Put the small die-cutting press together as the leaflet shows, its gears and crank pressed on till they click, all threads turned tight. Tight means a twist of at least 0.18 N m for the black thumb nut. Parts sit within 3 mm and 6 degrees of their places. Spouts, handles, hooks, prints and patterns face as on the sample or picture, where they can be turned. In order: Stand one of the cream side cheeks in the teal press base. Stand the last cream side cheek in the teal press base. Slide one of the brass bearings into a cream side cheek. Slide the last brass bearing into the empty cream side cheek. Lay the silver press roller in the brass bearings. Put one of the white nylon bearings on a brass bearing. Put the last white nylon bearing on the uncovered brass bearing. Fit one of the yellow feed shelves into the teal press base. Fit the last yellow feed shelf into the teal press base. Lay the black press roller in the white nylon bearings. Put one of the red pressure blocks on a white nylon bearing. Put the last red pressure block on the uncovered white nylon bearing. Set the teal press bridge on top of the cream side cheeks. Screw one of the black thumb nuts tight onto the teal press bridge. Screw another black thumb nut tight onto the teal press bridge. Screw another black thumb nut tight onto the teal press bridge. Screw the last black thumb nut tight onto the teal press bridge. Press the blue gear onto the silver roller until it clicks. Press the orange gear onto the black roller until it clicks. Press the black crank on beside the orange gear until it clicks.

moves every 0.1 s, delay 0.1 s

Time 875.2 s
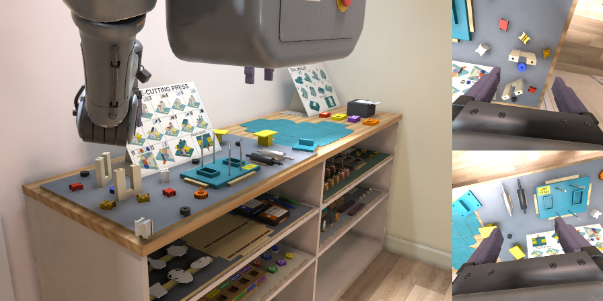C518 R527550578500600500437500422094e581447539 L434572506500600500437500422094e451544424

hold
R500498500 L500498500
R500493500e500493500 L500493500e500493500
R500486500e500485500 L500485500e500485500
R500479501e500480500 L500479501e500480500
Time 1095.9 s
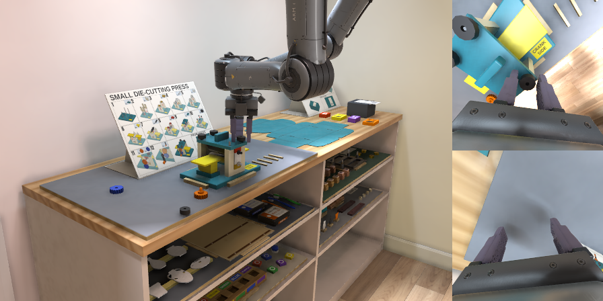C518 R513611644500600496504496400079e582523599 L513592550500600500600500503035e545533477

L500500500500447500500
L500500500500448500500
L500500500500448500500
L500500500500448500500
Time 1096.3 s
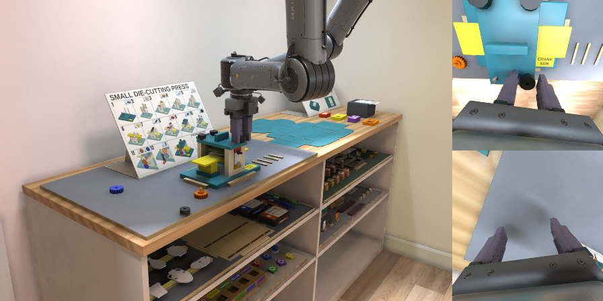C518 R513611644500600496504496400079e582523599 L513592550500600500567500574035e545533472

L500500500500447500500
L500500500500447500500
L500500500500448500500
L500500500500448500500
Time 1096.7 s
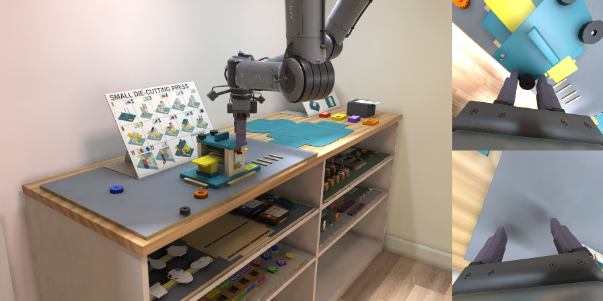C518 R513611644500600496504496400079e582523599 L513592550501600500493500600035e544533468

L500500500500448500500
L500500500500448500500
L500500500500448500500
L500500500500448500500
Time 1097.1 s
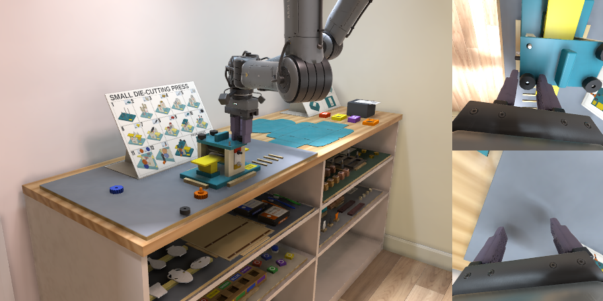C518 R513611644500600496504496400079e582523599 L513592550500600500424500565035e542533465

L500500500499447500500
L500500500499447500500
L500500500500448500500
L500500500500448500500
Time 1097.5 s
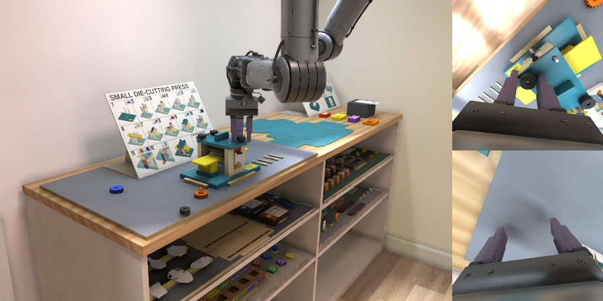C518 R513611645500600496504496400079e582523599 L513592550500600500401500490035e539533464

L500500500500448500500e488500504
L499500500500448500500
L499500500500448500500
L500500500500448500500
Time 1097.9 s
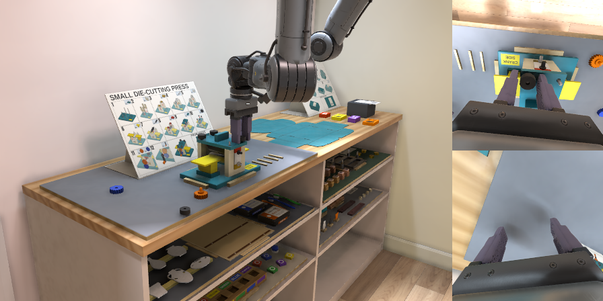C518 R513611645500600496504496400079e582523599 L513592550500600500430500428035e535533465

L500500500500447500500
L500500500499447500500
L500500500499448500500
L500500500500448500500
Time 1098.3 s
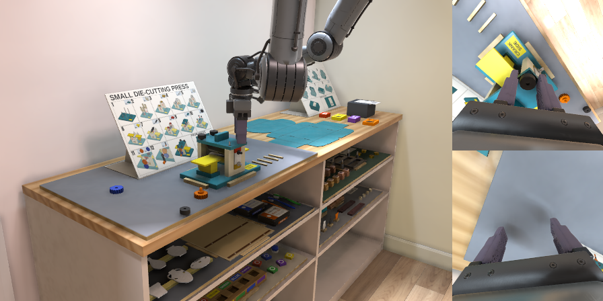C518 R513611644500600496504496400079e582523599 L513592550500600500513500401035e531533469

L500500500500448500500
L500500501500448500500e497500504
L500500500500448500500e501500500
L501500499500447500500e500500500
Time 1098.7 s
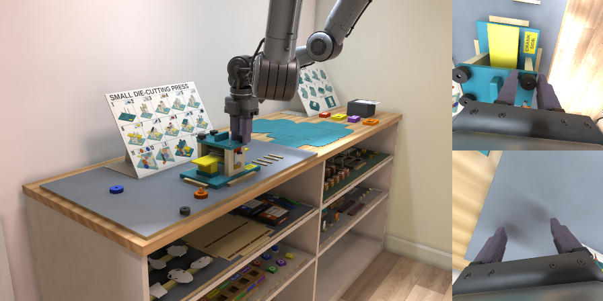C518 R513611645500600496504496400079e582523599 L513592550500600500580500440035e528533472

L499500500500448500500e500500500
L499500500500448500500e500500499
L500500500500459500500
L500500500500480500500
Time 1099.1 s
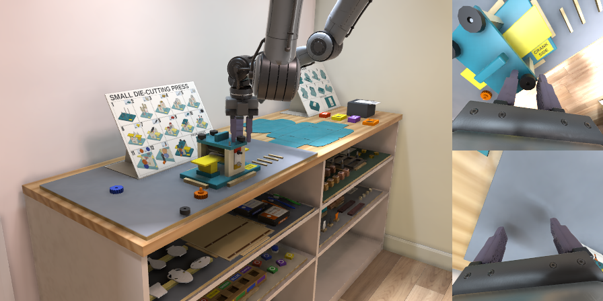C518 R513611644500600496504496400079e582523599 L513592550500600500599500513035e528533472

hold
hold
L501500500500501500465
hold
L500500500500500500500
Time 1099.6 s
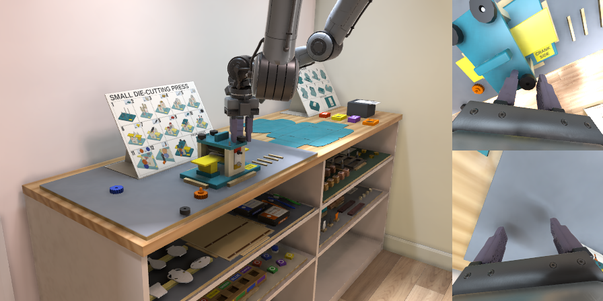C518 R513611644500600496504496400079e582523599 L513592550500600500597500523035e528533472

hold
hold
hold
L500500500500504500500
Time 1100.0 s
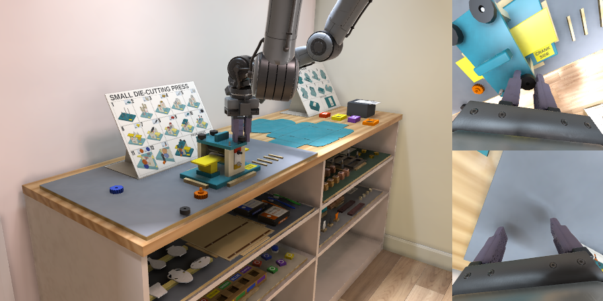C518 R513611644500600496504496400079e582523599 L513592550500600500597500523026e528533472

L500500500500522500500
L500500500500542500500
L500500500500552500500
L500500500500554500500
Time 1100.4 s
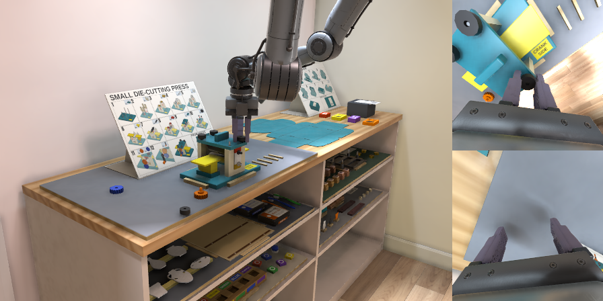C518 R513612644500600496504496400079e582523599 L513592550500600500600500490026e530533470

L500500500500553500500
L500500500500553500500
L500500500500553500500
L499500500500553500500
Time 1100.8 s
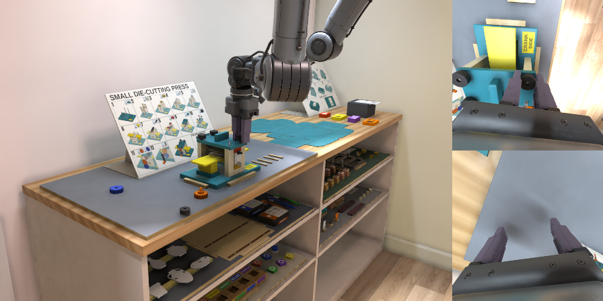C518 R513612644500600496504496400079e582523599 L513592550500600500561500421026e533533466

L499500500500553500500
L499500501500553500500
L499500501500553500500
L499500501500553500500
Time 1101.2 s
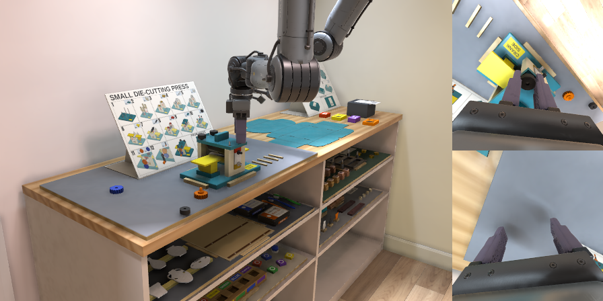C518 R513612644500600496504496400079e582523599 L513592550500600500485500401026e537533464

L499500501500553500500
L500500501500553500500
L500500501500553500500
L500500501500553500500
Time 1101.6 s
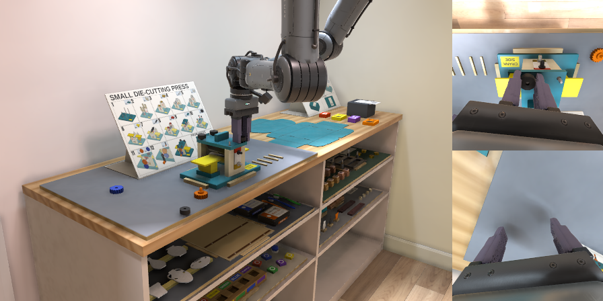C518 R513612644500600496504496400079e582523599 L513592550500600500418500443026e540533464

L500500501500553500500
L500500501500553500500
L500501501500553500500
L500501501500553500500
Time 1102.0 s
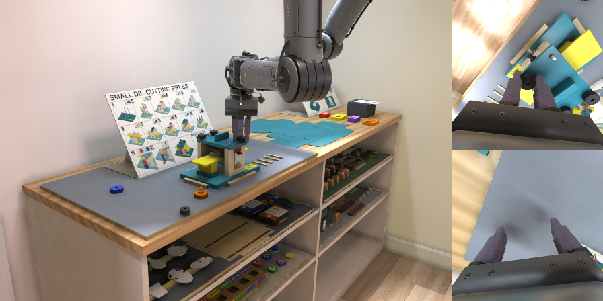C518 R513612644500600496504496400079e582523599 L513592550500600500402500520026e542533465

L500501501500553500500
L500501501500553500500
L500501501500553500500
L500501501500553500500
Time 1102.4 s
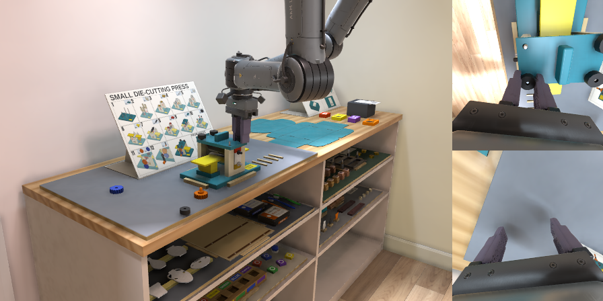C518 R513612644500600496504496400079e582523599 L513592550500600500439500579026e543533469

L500501501500553500500
L500501501500553500500e502500517
L500501501500553500500
L500501500500553500500e500500507
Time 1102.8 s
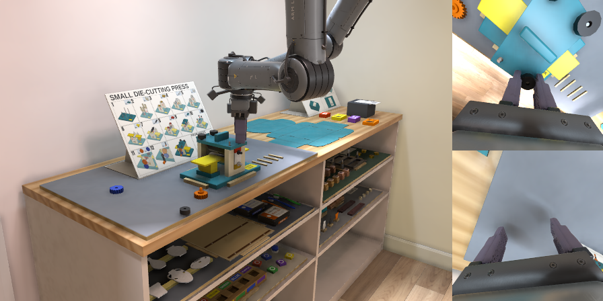C518 R513612644500600496504496400079e582523599 L513592550500600500525500597026e545533475

L500501500500554500500e498500500
L500501500500551500500e498500500
L500501501500532500500
hold
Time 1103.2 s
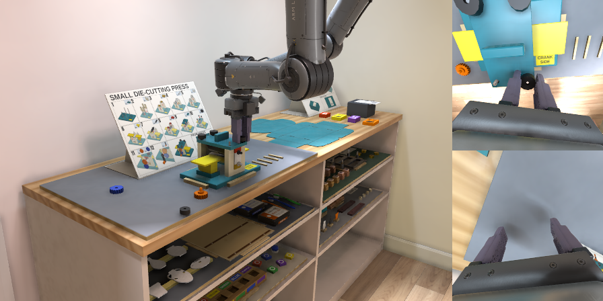C518 R513611644500600496504496400079e582523599 L513592550500600500586500551025e545533477

hold
L500501500
L500501500500502500500
L500501500500515500500e499501497
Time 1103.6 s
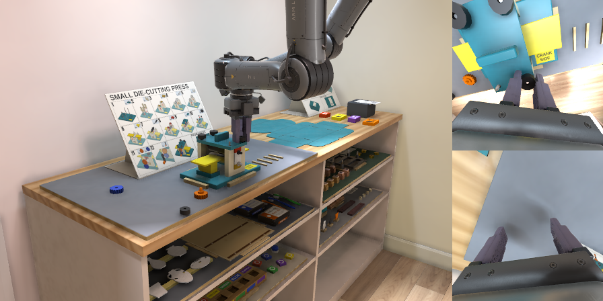C518 R513611644500600496504496400079e582523599 L513592550500600500591500542024e545533477

L500501500500526500500
L500501500500520500500
hold
hold
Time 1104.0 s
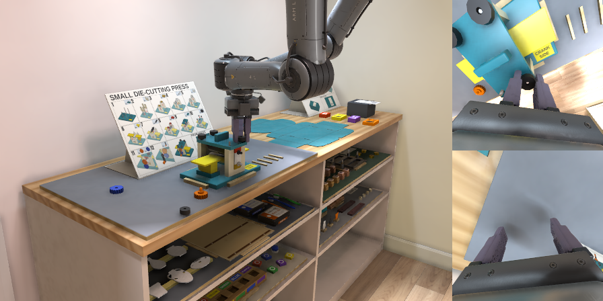C518 R513611645500600496504496400079e582523599 L513592550500600500598500519024e545533478

L500501500500502500511
hold
hold
hold
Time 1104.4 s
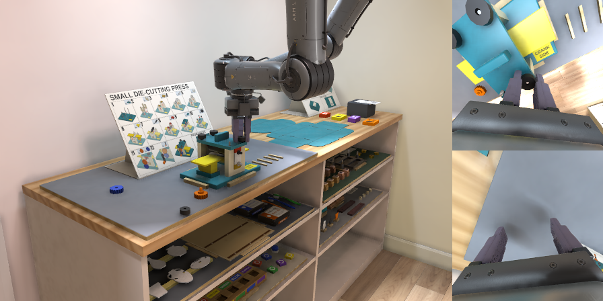C518 R513611644500600496504496400079e582523599 L513592550500600500598500518030e545533478

L498501500500498500500
L498499500500489500500
L499497500500479500500
L500494500500468500500e504499490
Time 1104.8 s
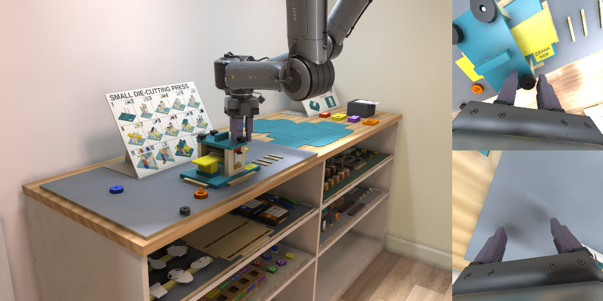C518 R513611645500600496504496400079e582523599 L513591550500600500596500528035e546533478

L500492500500462500500e504499489
L500493499500465500500e504499493
L500494499500473501504
L503493495501482501500
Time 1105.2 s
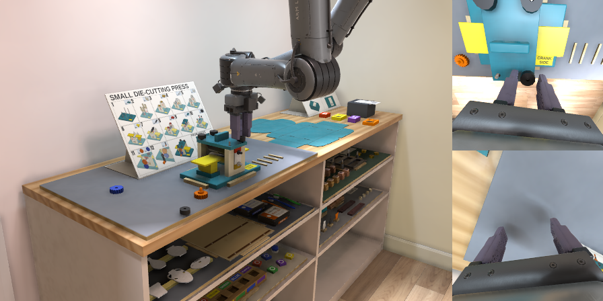C518 R513611644500600496504496400079e582523599 L513588550500600500570500572035e548533474

L506492487502486501500
L510495471502479502500
L513500458502469503500
L513506450502463502500
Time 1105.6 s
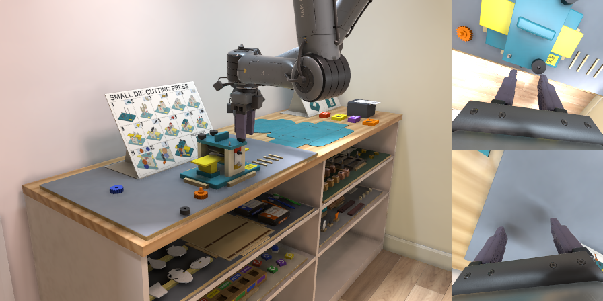C518 R513611645500600496504496400079e582523599 L516586541497600502544499590039e551532465

L509510449503460502500
L504513449503457502500
L498514449503456502500
L491515452503455502500
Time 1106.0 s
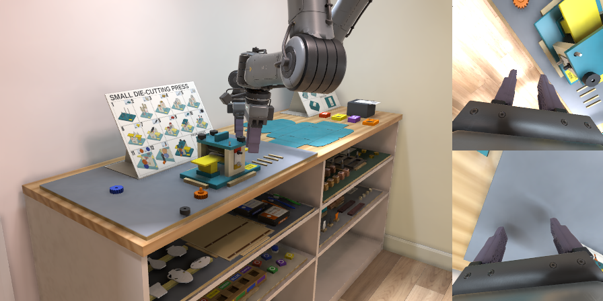C518 R513611644500600496504496400079e582523599 L519590519492600503483496599039e540523435

L485516455502455501500
L478516460502454500500
L472516464503454500500
L464516468503455500500
